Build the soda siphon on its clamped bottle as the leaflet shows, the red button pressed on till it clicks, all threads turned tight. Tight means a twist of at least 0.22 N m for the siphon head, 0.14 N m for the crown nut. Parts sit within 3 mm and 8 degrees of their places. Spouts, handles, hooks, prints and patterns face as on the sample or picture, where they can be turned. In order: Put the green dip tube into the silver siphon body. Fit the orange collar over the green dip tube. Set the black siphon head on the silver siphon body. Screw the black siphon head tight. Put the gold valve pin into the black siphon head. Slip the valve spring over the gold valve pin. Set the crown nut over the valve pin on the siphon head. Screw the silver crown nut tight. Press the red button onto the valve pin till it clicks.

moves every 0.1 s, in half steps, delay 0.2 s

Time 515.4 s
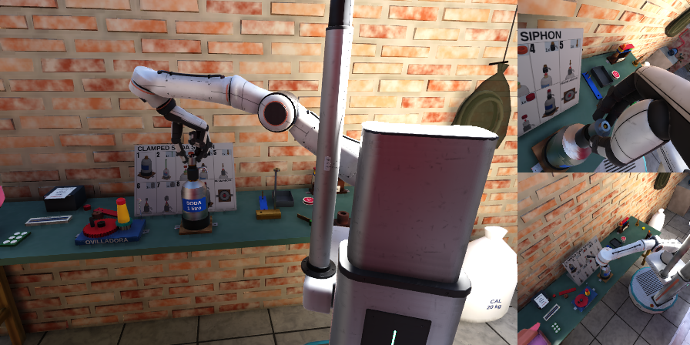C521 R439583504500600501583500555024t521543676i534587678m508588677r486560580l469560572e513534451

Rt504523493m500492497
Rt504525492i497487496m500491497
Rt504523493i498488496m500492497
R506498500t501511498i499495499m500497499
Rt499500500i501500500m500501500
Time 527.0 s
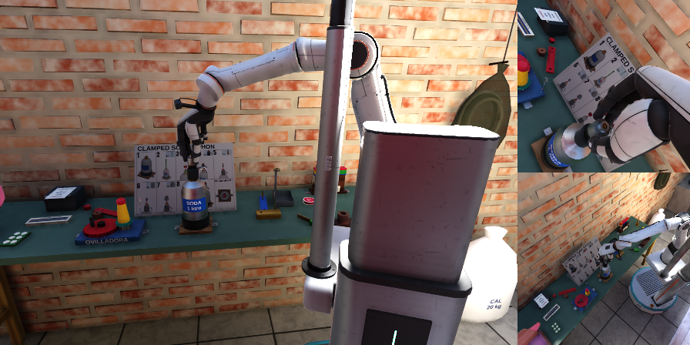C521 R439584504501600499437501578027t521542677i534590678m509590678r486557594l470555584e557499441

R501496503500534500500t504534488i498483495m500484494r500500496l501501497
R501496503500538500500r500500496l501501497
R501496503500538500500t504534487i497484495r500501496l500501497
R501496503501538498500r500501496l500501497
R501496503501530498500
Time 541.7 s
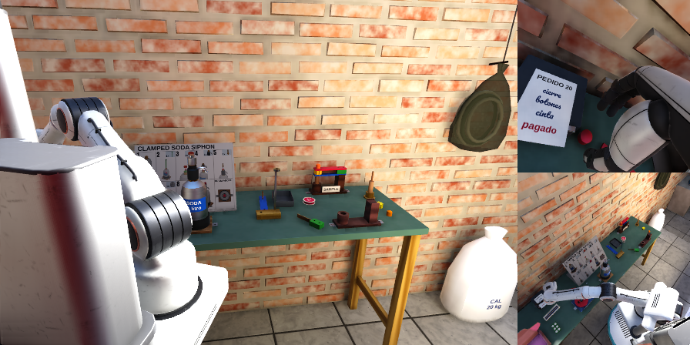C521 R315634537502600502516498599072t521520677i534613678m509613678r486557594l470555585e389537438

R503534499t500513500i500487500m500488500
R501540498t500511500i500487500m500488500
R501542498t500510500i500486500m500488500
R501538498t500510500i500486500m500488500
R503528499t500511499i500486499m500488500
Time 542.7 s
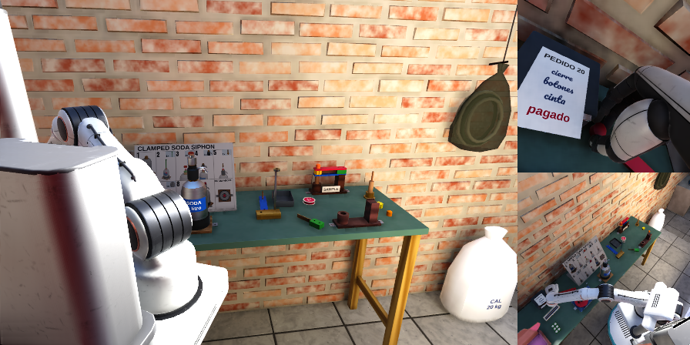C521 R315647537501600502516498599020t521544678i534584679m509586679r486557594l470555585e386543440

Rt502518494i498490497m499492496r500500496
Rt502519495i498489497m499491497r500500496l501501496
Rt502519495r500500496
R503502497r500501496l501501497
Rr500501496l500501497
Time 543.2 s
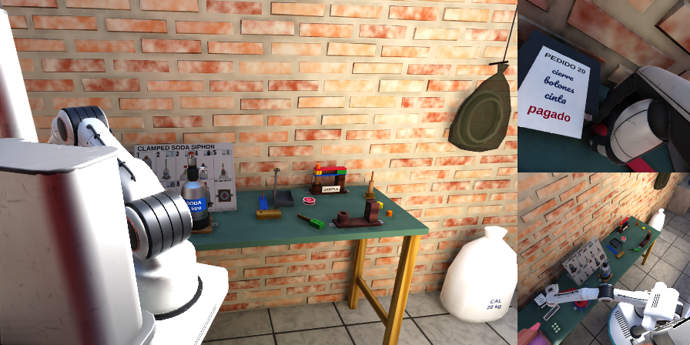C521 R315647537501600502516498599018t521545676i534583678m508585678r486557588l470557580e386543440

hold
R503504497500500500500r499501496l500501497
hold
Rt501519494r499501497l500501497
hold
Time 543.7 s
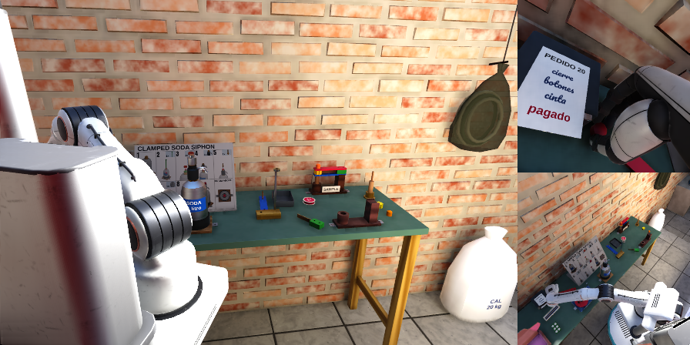C521 R315647537501600502516497599018t521545677i534583678m508585678r486558583l470558575e386543440

R503502497r500502498l500501498
R503492497
R503478497
R506456496500498500500
R511438491500496500500
R530428481500492500500
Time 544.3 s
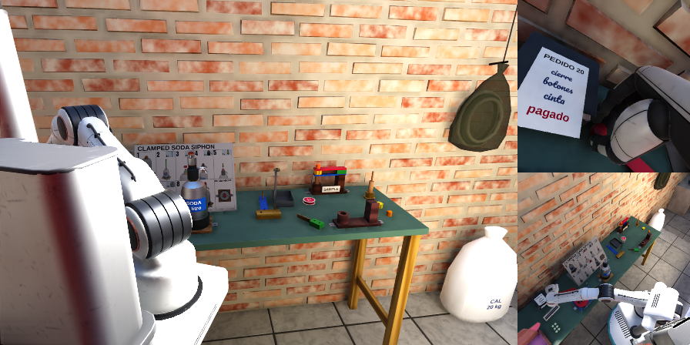C521 R315646537501600502516498599018t521545676i534583679m508585678r486560580l469560572e387542440

R546424469500488500500
R562428460500488500500
R571438453498488499500
R577446448499486497500
R581450449499486497500
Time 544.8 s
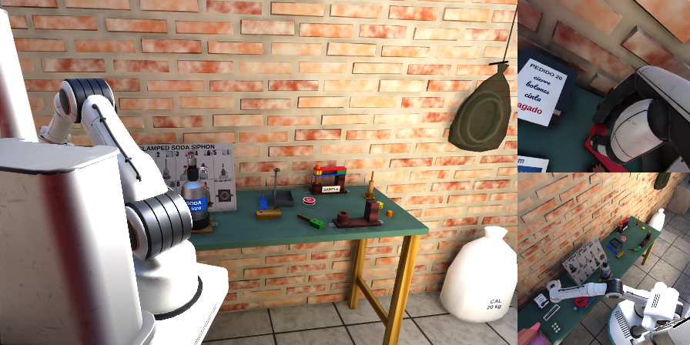C521 R324628531501600503508497600018t521545676i534583679m508585678r486560580l469560572e397523432

R585454451498486499500
R586454453498484499500
R589454456497484497500
R590454461497484497500
R589454467498484499500
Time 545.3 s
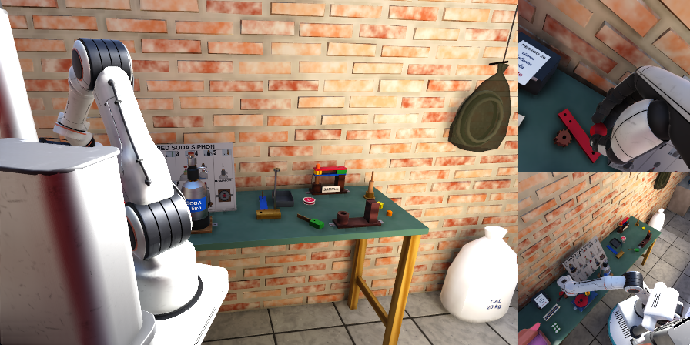C521 R345615518500600503494497600018t521545676i534583679m508585678r486560580l469560572e418504417

R590452472498484499500
R593452477498484499500
R593452481498484499500
R594452484499484497500
R596450486499484497500
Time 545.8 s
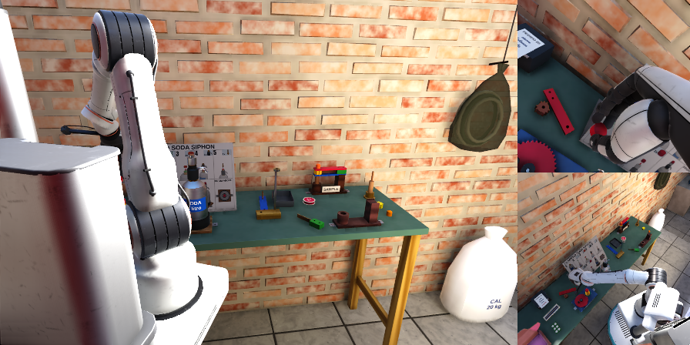C521 R370602509500600503478497598018t521545676i534583679m508585678r486560580l469560572e438495399

R596452491498484499500
R597452493498484499500
R597452493498484499500
R597452493498484499500
R599452496498486499500
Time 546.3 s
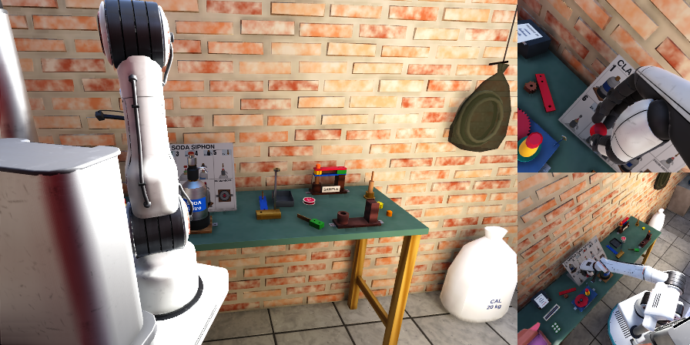C521 R397589504499600503462497592018t521545676i534583679m508585678r486560580l469560572e449494379

R597454500499486497500
R599454500499486497500
R597456500498488499500
R589466499498490499500
R576476501498492499500
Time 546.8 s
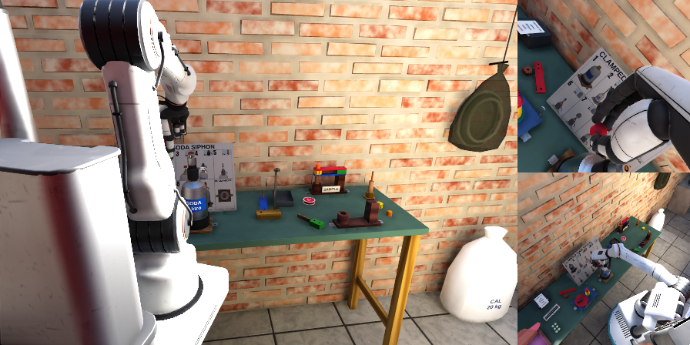C521 R421577503498600502451497587018t521545676i534583679m508585678r486560580l469560572e446495373

R552490501498494499500
R532500500
R515504501t503518495m500491496r499501499
hold
R502498501499500497500
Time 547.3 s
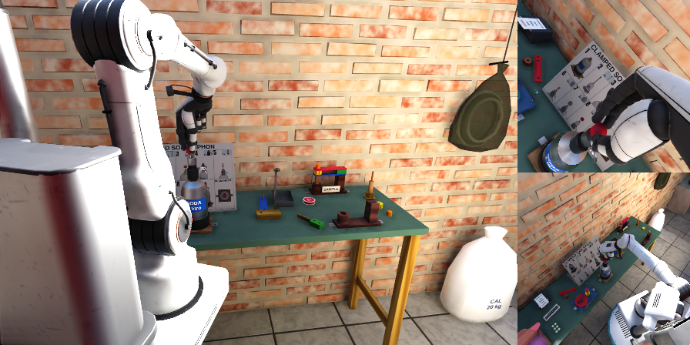C521 R437573503497600502445497583018t521545676i534583679m508585678r486560580l469560572e444495376

R501498498
hold
hold
hold
R502500501
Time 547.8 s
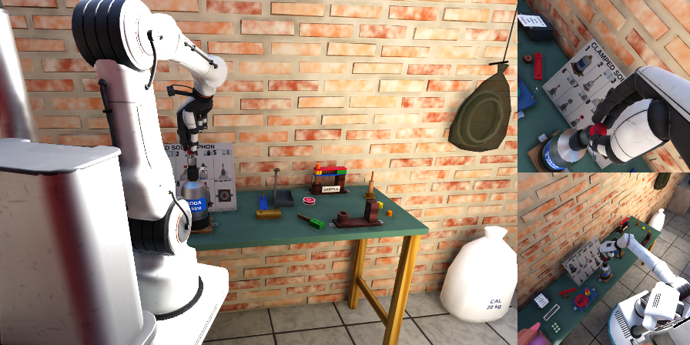C521 R438573503498600501445498583018t521545676i534583679m509585678r485561579l469560572e444495376

hold
hold
R501500498
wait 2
R501502503499500502500
R501504504499500504500
R501508504499500504500
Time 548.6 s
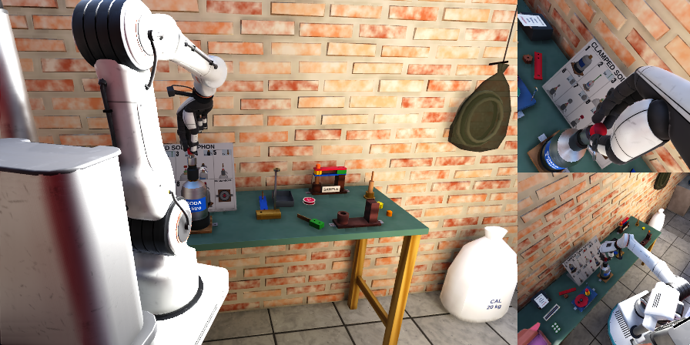C521 R438573503498600501445498583018t521545676i534583679m509585678r485561579l469560572e444495376

R499510502
R501508498
R501504498
hold
R503502499
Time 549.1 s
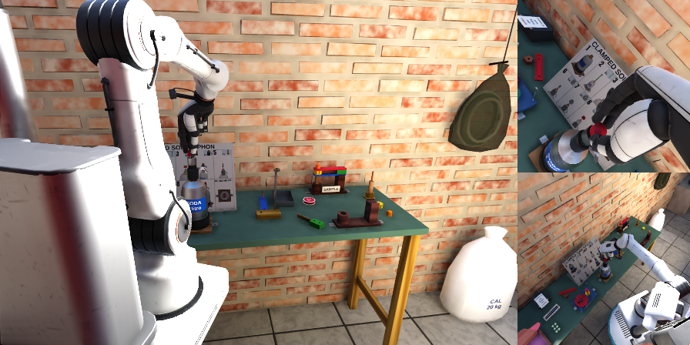C521 R437575504496600501445497583018t521545676i534583679m509585678r485561579l469560572e444494378

R503506499
R501510498
R501508498
hold
hold
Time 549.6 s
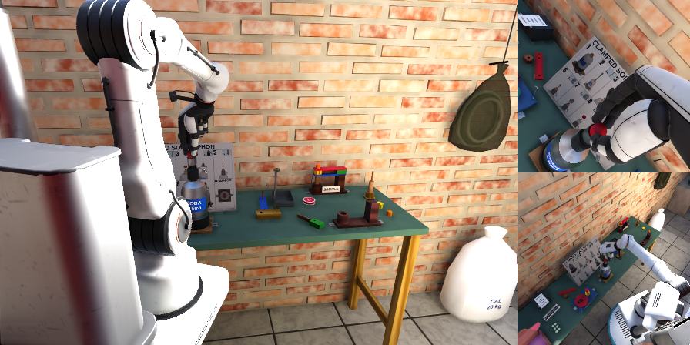C521 R438577504496600501445497583018t521545676i534583679m509585678r485561579l469560572e444494378

Rt500509498i499495498m500495498
Rt499500500i500499500m500499500
R501500496t500499500i500501500m500501500
R503496497t500499500i500502500m500502500
R504488499t501498500i500502500m500502500
R503478503t500497500i500502500m500502500
R496472511t500492500i499512500m500508500r500498505l501497503
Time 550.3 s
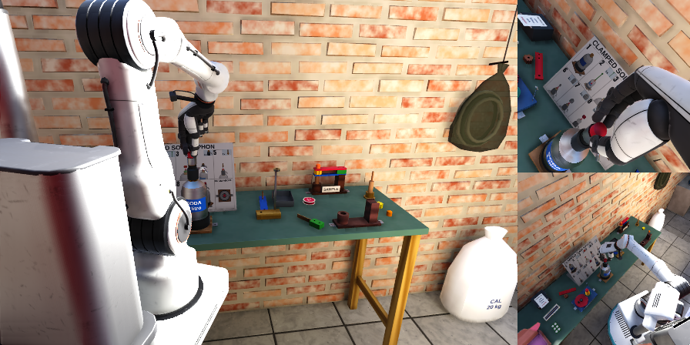C521 R438576504496600501445497583023t521542677i534585679m509588678r485561579l469560572e444495378

R489472520t500495500i500511500l500498504
R484482528t500498500i500508500r500498510l501497508
R481492531r500499507l501499505
R486500523i500500499r500500505
R495504509i500499499r500500503l500500502
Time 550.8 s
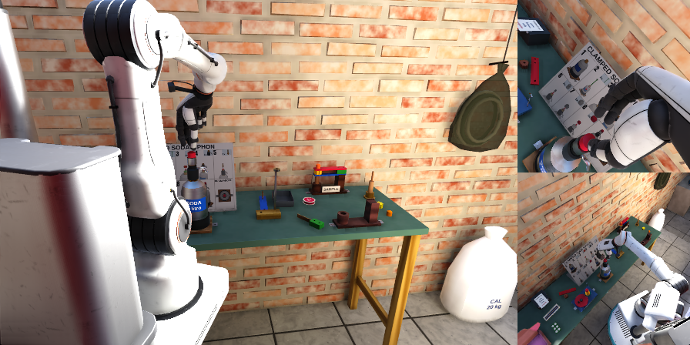C521 R435571509496600500445498583038t521537677i534596679m509596678r485558587l469557578e445494381

R499506502r500500503l500500502
R501510498l500500502
R501514498r500499502l501500502
R501518498l501500502
R501528498r500499501
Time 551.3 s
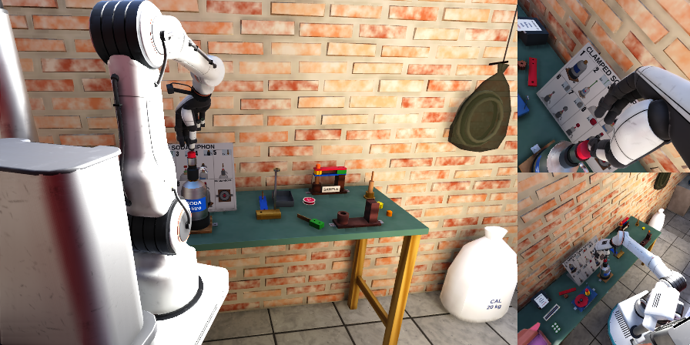C521 R434573511496600501445497583037t521537677i534595678m509596678r486558593l469556582e446494385

R503536499l501499501
R501536498
R500534500
R498522499t499498501l500500501
R498508499
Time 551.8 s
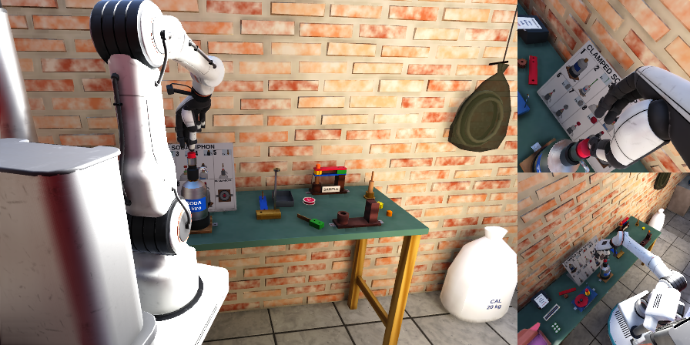C521 R434573511497600499445499584035t522539676i534595678m509596678r486557594l470555584e446494385

R501496498t499497501
R504488495
R510486484
R515490474t501500500
R519504469
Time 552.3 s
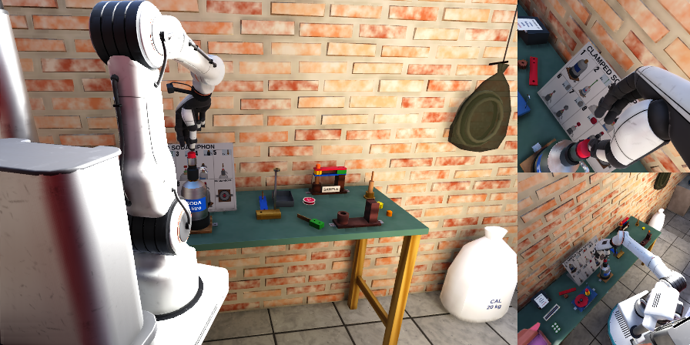C521 R435572510497600500445498583038t521536677i534595678m509596678r486557594l470555585e445494383

R519518470
R513526481t500501500
R507528492
R503524497
R501518498
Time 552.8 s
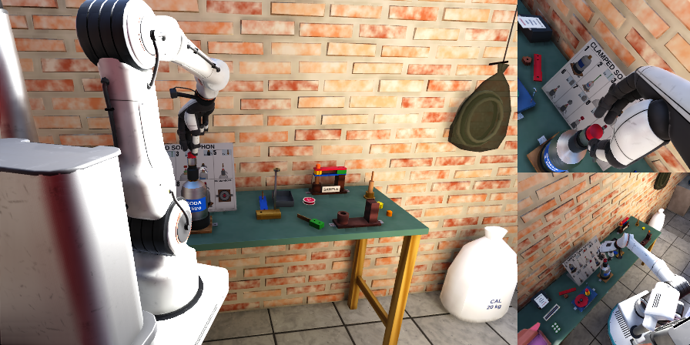C521 R438575504496600501445497583037t521537677i534595678m509596678r486557594l470555585e444494378

hold
hold
hold
Rt500506500i500495500m500494500
Rt500512500i500489500m500488500
Rt500512500i500489500m500488500
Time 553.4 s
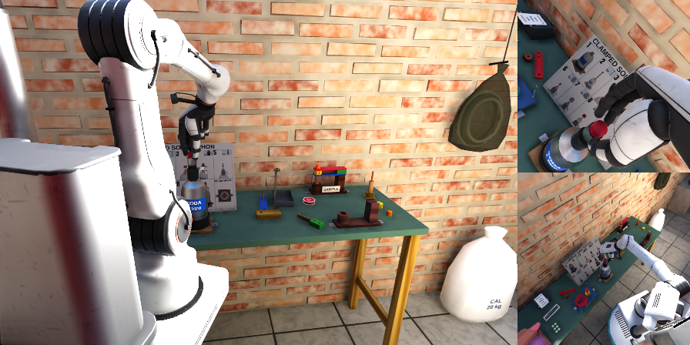C521 R438578504496600501445497583035t521538677i534594678m509595678r486557594l470555585e444494379

Rt500503499i500499500m500498499l501500499
Rr500501498l501500498
Rr500501497l501501497
Rt500503500i500499500m500499500r500501496l500501497
Rt500503500
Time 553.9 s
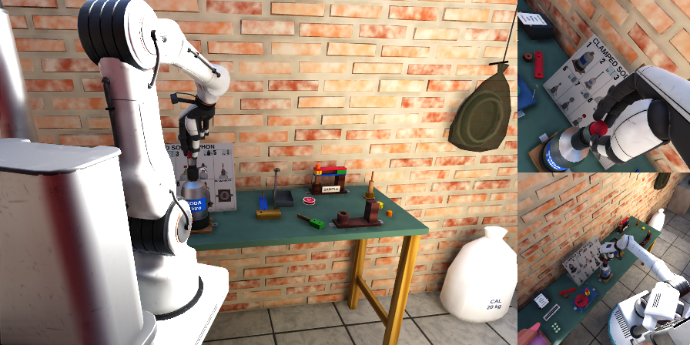C521 R438578504496600501445497583023t521544676i534589678m509588677r486557592l470556583e444494379

Rr500500498l500500498
Rt500503499
hold
R500498500
R500496500
R501494498
R501494498
hold
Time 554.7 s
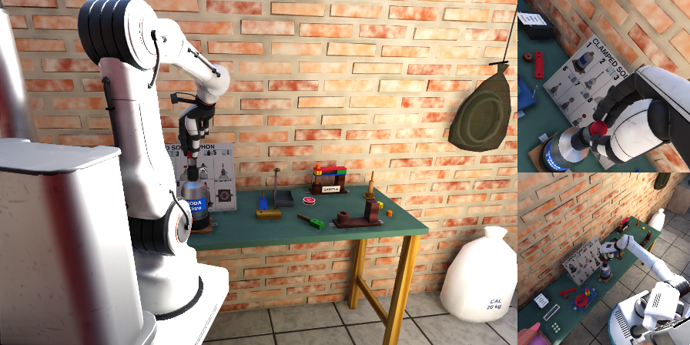C521 R438578504496600501445497583022t521544677i534588678m509587678r486557589l470556580e444494379

hold
R500496500t500502500
Rt500501500
R501494498t500499500i500501500m500501500
R503492499i500502500m500502500
R503490499t500498500i500503500m500503500
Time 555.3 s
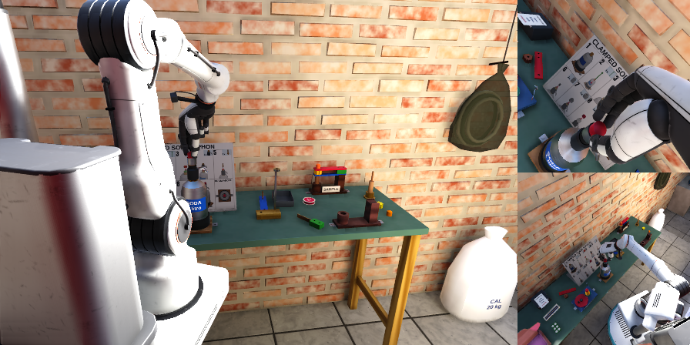C521 R438578504496600501445497583023t521544677i534588678m509587678r486557589l470556580e444494379

R501488498t500497500i500503500m500503500
R501478498t500494500i500505500m500506500r500500501l500500501
R501464498503500499500t500490500i500510500m500511500r500500503l500500502
R505448498507500492500t500486500i500514500m500515500
R510434497512500483500t500484500i500517500m500517500r500500503l500500502
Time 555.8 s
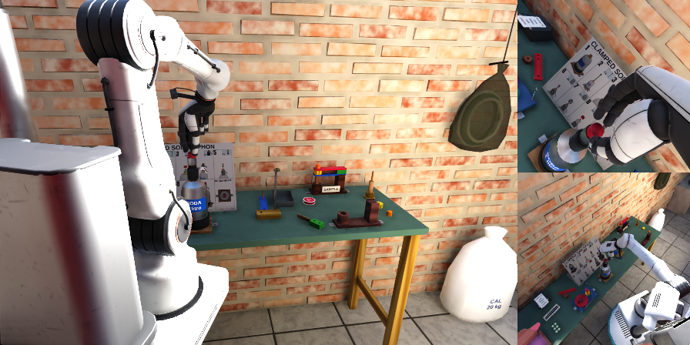C521 R438574504496600501445497583030t521540677i534592678m509591678r486557589l470556580e444494378

R522428497515500475500t500483500i500517500m500517500r500500502l501500502
R535428497518502472500t500483500i500516500m500516500r500500502
R543440498517502474500i500511500l501499501
R547456499513500479500l500499501
R540472501509500486500
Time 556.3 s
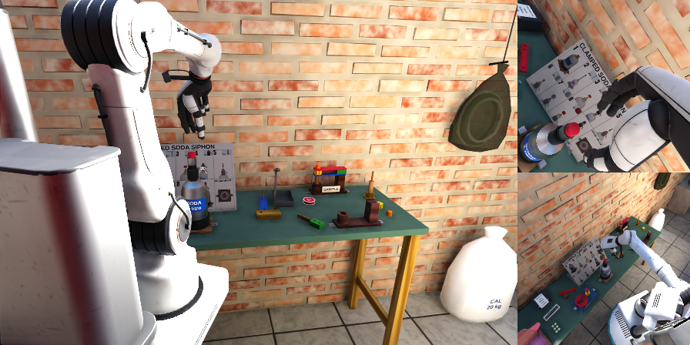C521 R445556504515598514445497584083t521514677i534619678m509619678r486557593l470556584e443496367

R528484499505500491500
R513494500
hold
hold
hold
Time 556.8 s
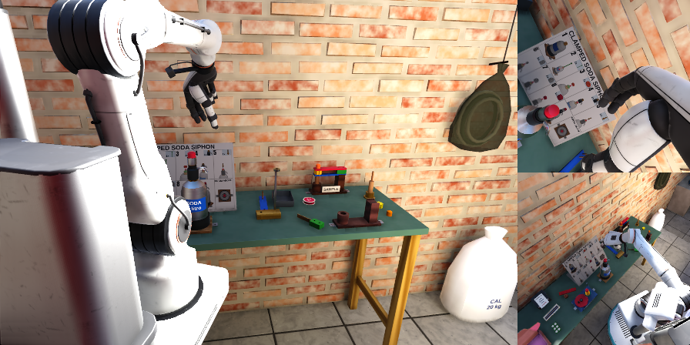C521 R453550505524595520445497583090t521510677i534622678m509622678r486557594l470555585e442497365

R501498498
hold
hold
hold
hold
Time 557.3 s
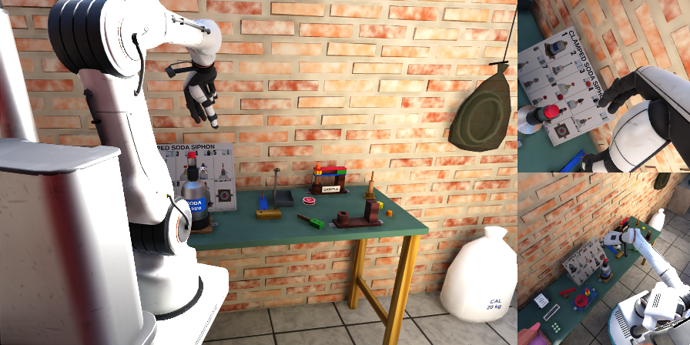C521 R453550505525595520445497583090t521510677i534622678m509622678r486557594l470555585e442497366

hold
hold
hold
hold
hold
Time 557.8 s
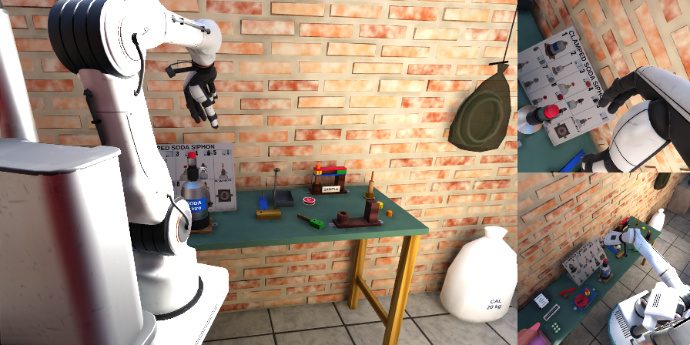C521 R453550505525595520445497583090t521510677i534622678m509622678r486557594l470555585e442497366

done
